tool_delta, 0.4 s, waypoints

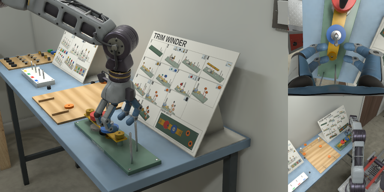R -96 453 977, -11 99 12, 72 0 69, 36, tips 18 -26 132, 18 26 131, -18 26 131, -18 -26 131. Base. Camera 1335, -2 35 94, 100 4 0

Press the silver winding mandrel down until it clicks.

R502500502500500500498t500501499i500499500m500499500r500501500 B500500500
